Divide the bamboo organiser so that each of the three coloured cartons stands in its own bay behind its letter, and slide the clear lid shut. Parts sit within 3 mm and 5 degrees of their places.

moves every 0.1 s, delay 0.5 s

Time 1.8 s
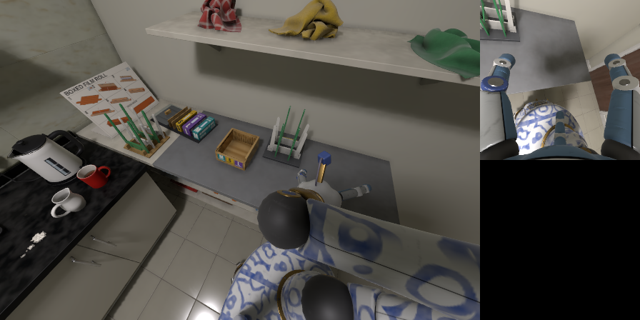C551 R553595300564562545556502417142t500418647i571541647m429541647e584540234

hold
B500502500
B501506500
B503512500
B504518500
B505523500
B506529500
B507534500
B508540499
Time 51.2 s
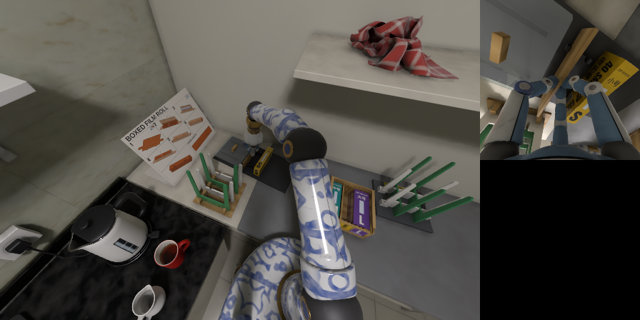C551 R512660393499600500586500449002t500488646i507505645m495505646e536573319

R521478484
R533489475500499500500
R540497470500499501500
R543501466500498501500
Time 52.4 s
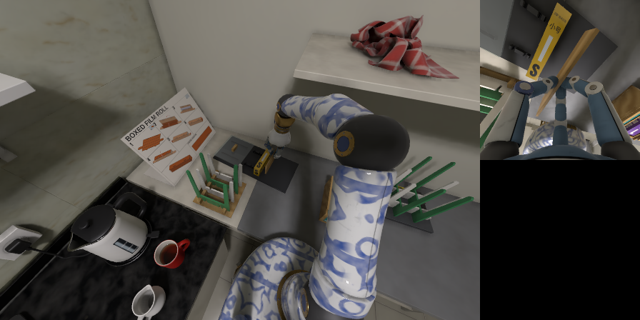C551 R538642373498600501588502452002t500488646i507505644m495505645e551548297

R543493469499499500500
R543491469499499500500
R544490470
R544490470500499500500
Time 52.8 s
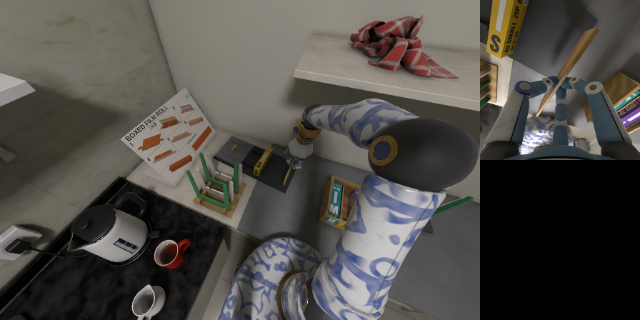C551 R557643359498600501588502453002t500488646i507505644m495505645e557541286

R544492470
R544494471499499500500
R544496471499499500500
R543500472
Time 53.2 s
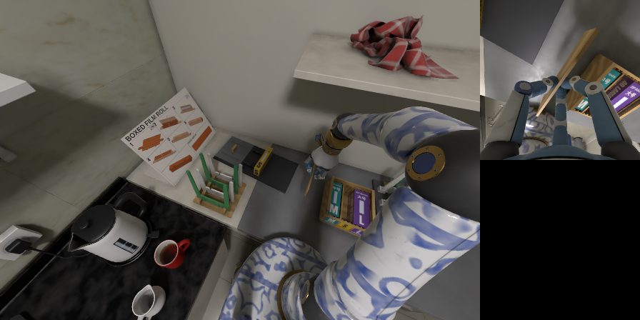C551 R575640346497600501589503455002t500488646i507505644m495505645e561537276

R540504473500499499500
R530505480
R519503487500499500500
R509501494
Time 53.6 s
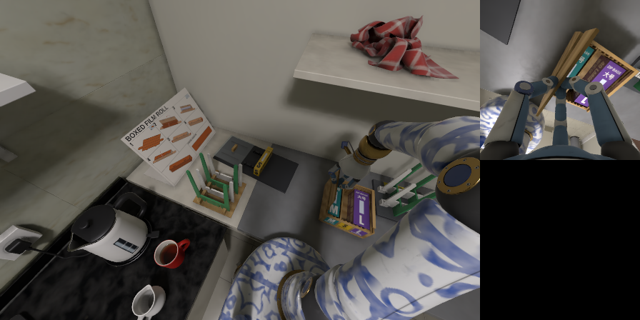C551 R594637333497600501590504456002t500489646i507505644m495505645e563535269

hold
R500500500499500499500
hold
Ri493495496m507492495
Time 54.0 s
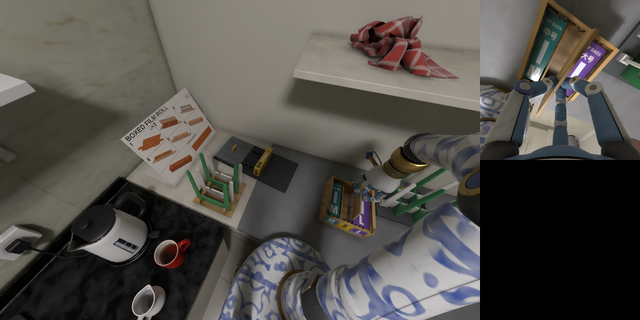C551 R610638323497600502590504457002t500489646i507505644m495505645e567535267

R500501501
R500506502499500499500
R500512502498501499500
R500513502
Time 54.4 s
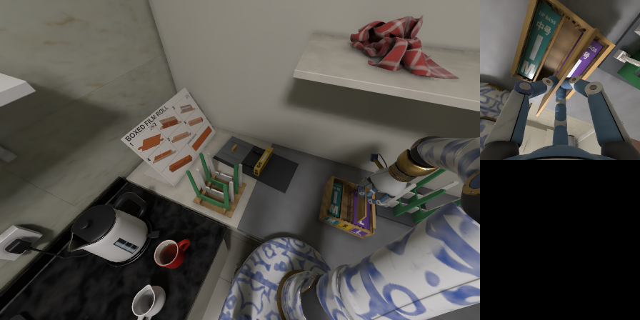C551 R613638321497600501591504458002t500489646i507505644m495505645e568536267

R501510501
R501506502
R501503503
R501503503
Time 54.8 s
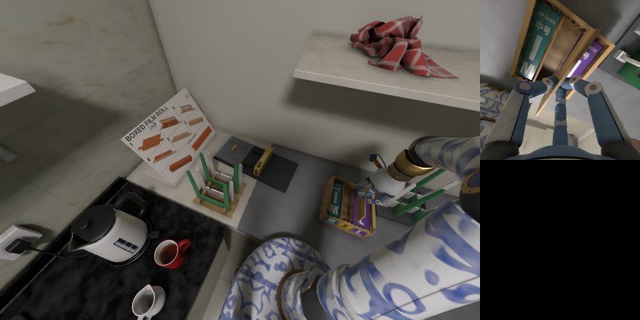C551 R613639322497600500591503458002t500488646i507505644m495505645e568536268

R501504501
R500506500
R500509500
R500510500
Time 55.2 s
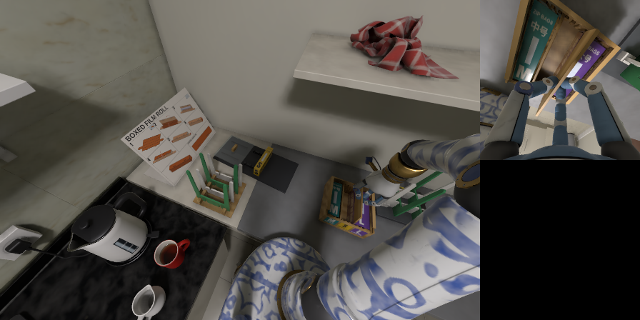C551 R613644322498600499590502457002t500488646i507505644m495505645e570537270

R500510501e506503500
R500508500e505502500
Rm509494494
hold
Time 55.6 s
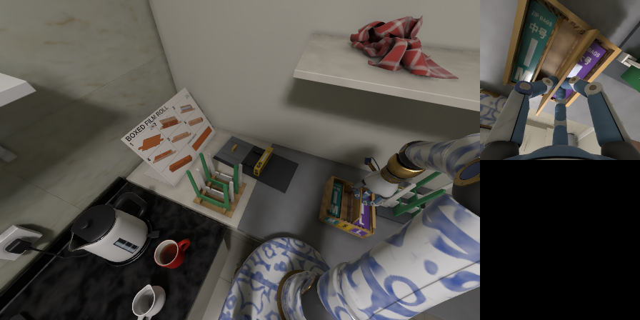C551 R613645323498600499590502457002t500488647i507505644m494505646e571538271

hold
R500495500
R500487500
R500481500
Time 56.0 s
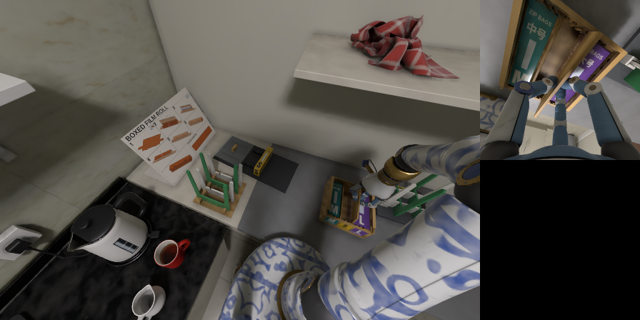C551 R613648323498600499590502457002t500488647i506505644m495504645e573539271

R500480499
R501482500
R501485500
R500492500
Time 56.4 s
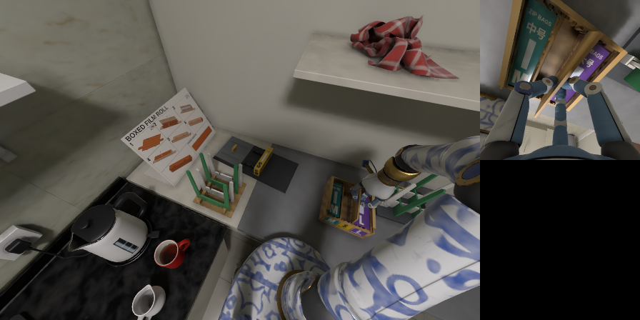C551 R613648323498600499590502457002t500488647i507505644m495505645e572539271

hold
hold
hold
hold
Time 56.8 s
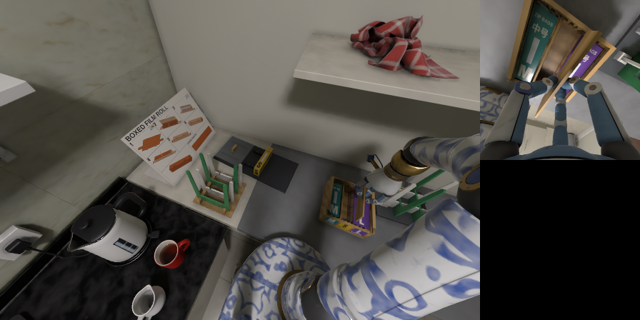C551 R613640323498600499590502457002t500488647i507505644m495505645e570537269

R500504499500499506500
R500508499500498511500
R501507499500498508500
R500503500500499503500
hold
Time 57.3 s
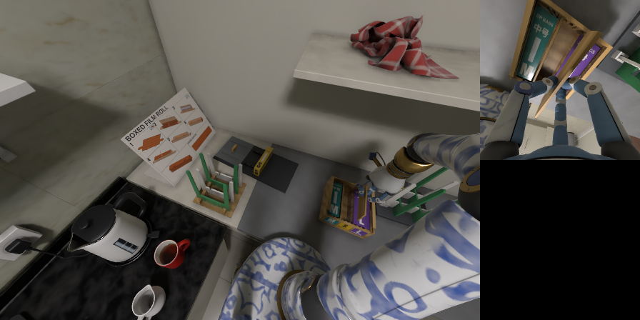C551 R613638323498600499590502457002t500488647i507505644m495505645e569536268

hold
hold
hold
R500504499501501500500
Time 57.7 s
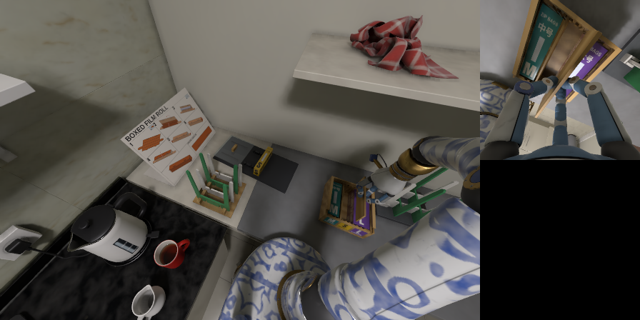C551 R613641322488599499590511459002t500488647i507505644m495505645e573538270

R500509498
R501510499
R501509501
R501507502
R501504503
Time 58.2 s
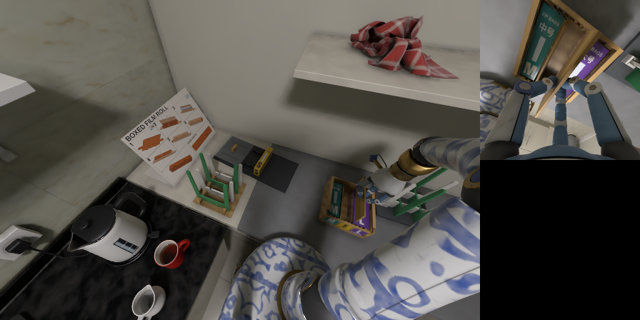C551 R613641323487599499591511459002t500488647i507505644m495505645e574539270

R501502502
R501503501
R500506500
R500509500
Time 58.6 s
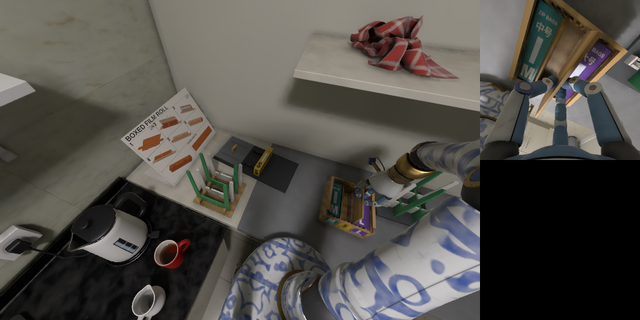C551 R613644322487599500590512458002t500488647i507505644m495505645e575539271

R500510500
R500509499
R499506499
hold
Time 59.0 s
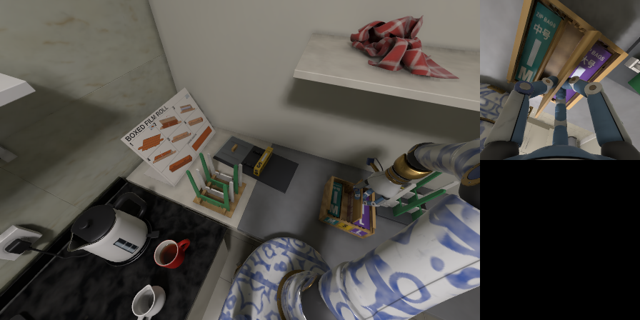C551 R614646323487599500590511458002t500488647i507505644m495505645e576540272

hold
hold
R500505500
R500510500
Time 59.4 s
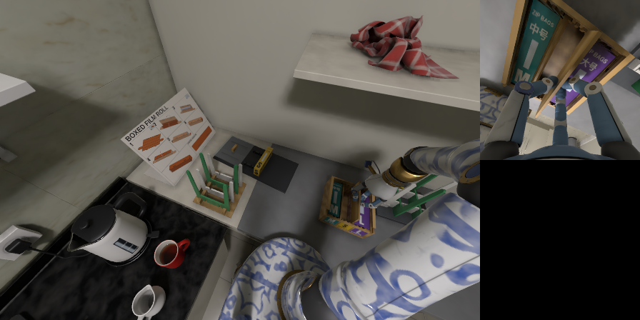C551 R613650323487599500590511458002t500488647i507505644m495505645e577541273

R500511500
R500509500
R500505500
hold
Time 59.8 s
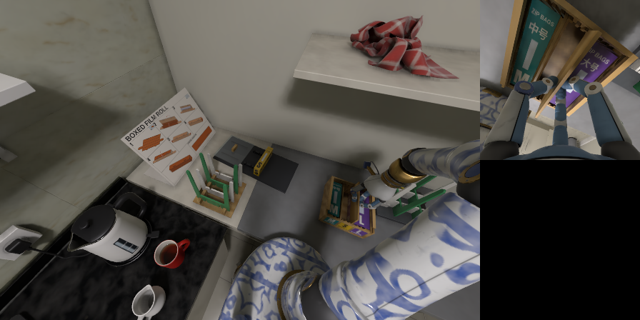C551 R613651323487599500590511458002t500488647i507505644m495505645e577541273

hold
R500498500t500507497i495496497m506495496
R500495500t500502499i498499499m502498499
R500489500t500499500i501500500m499500500
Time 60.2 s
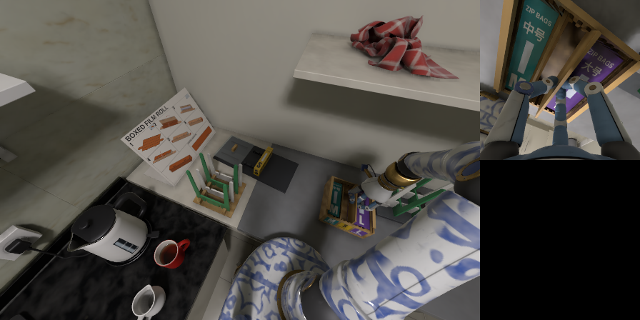C551 R613655323487599500590511458002t500488647i507505644m495505645e579543275

R500486500t500499500i501501500m499501500
R500490500t500499500i502501500m498501500e493497501
Rt500498500i502501500e489499510
Rt500497500i502501500m497501500e486500515
R501500500t500498499m496502500e485501516
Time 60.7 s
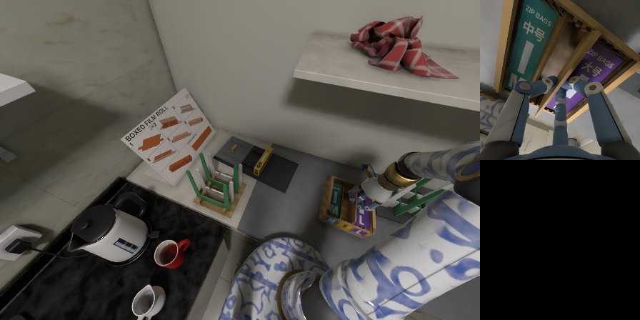C551 R613655323487599500590511458003t500488647i507505645m495505645e579542274

R501500499i503501501m495502500e485502516
Rm496502501e485503516
Ri503501501m497501501e485504517
Ri503501501m498500501e484505518
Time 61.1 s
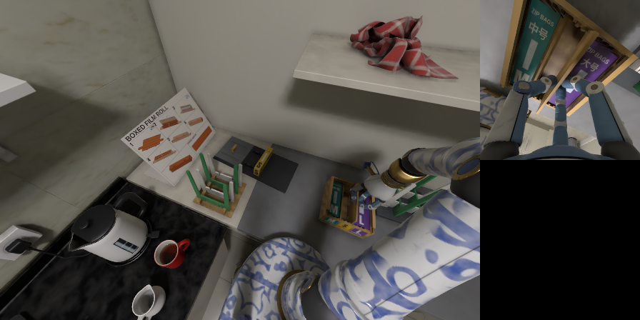C551 R613651323487599500590512458007t500486647i509506645m493506646e575541275

R498490502501500499500t500494500i507503501m493503500e482499508
R493476504503500497500t500489500i511506501m489506500
R486470508507501494500t500484500i514508500m485508500
R479476513511502490500t500486500i513508500m487507500
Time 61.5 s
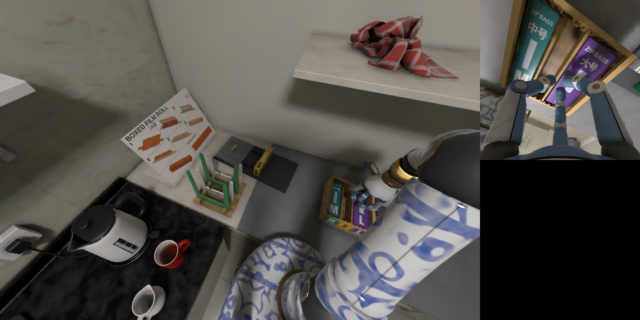C551 R613651323487599500590512458013t500484646i511507645m488508646e569542282

R475484516514502488500i509505500
R473488517515501489500
R473489517515501490500
R474490517516501490500
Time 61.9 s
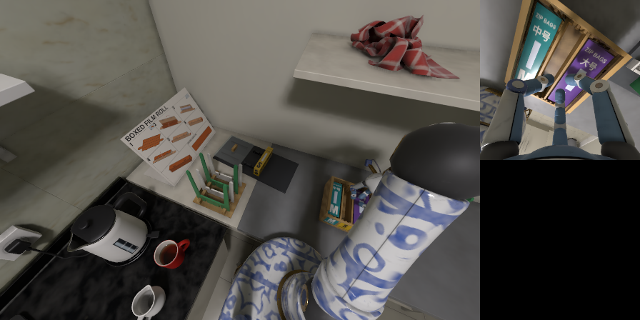C551 R612646324489599502590511459025t500479646i518510646m482510646e562541284

R473491517517501491500
R473492517518501493500
R472493518518500494500
R471493519519500495500
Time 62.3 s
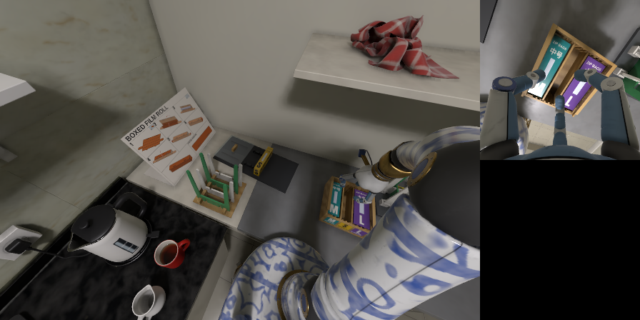C551 R603638331504598521591505458053t500465646i530517647m470517646e553533268

R466494522517500498500
R460496527514499503500
R456499531509498506500
R454501532504498508500
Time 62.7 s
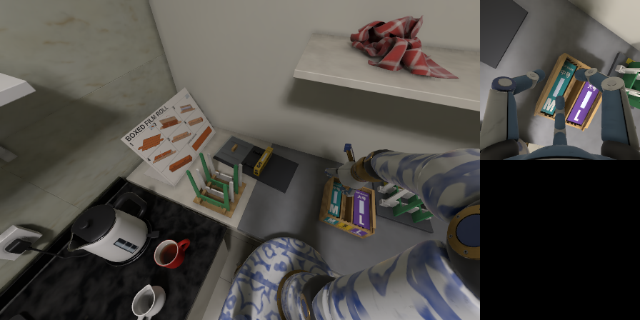C551 R592634338517588543590503457054t500465646i531518647m470518646e550530254

R459503528500497508500
R469504522496498507500e501503519
R478504516494499506500e506503516
R481504514493499505500e507503516
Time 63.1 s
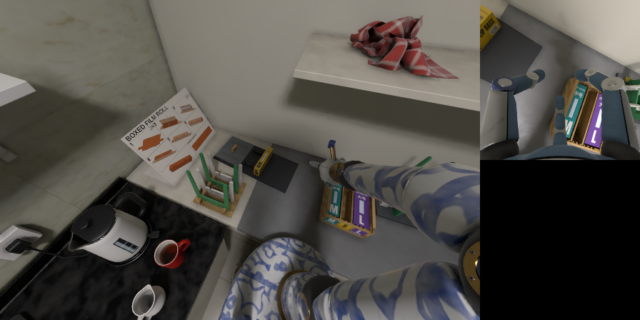C551 R578632348519575563590511459054t500465646i531518647m470518646e548530251

R477507517490499505500
R475509520485500506500
R473511522482500506500
R473512522482500505500
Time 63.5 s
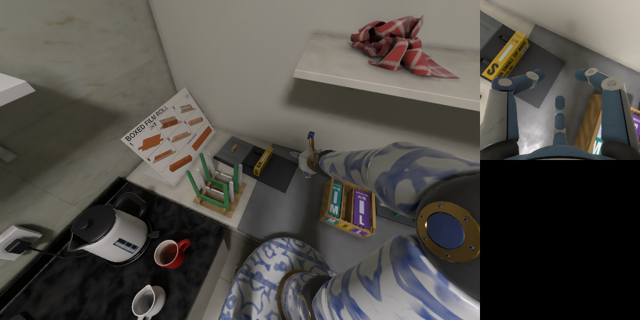C551 R562634360510576564590521461054t500465646i531518647m470518646e547531260

R473514522482500504500
R473515522482501503500
R472516522482501502500
R472516522481501501500
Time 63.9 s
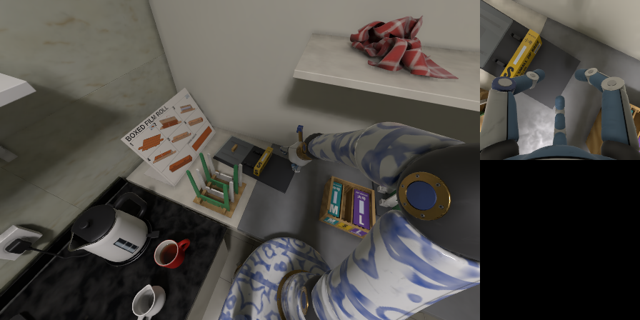C551 R552637366504586551588521458054t500465646i531518647m470518646e549533270

R476514519484500500500
R482511515488500499500
R489506508493500500500
hold
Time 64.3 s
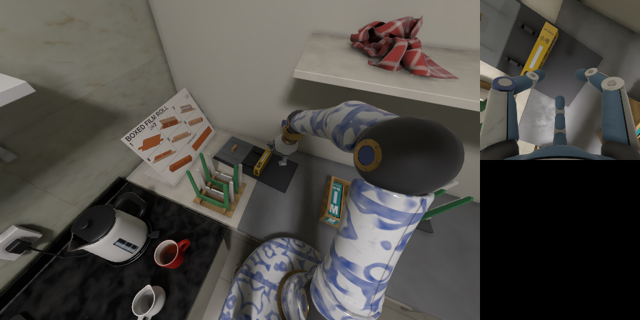C551 R541643375499597526587514453055t500465646i531518647m470518646e548541288

R499500501500500500500
hold
R500500500
R500506500
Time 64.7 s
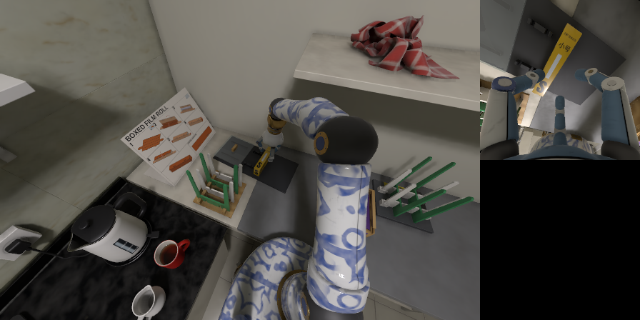C551 R530649382499600502587502450055t500465646i531518647m470518646e544555306

R500514500500501500500
R500520501
R500521500e503508506
R500518500
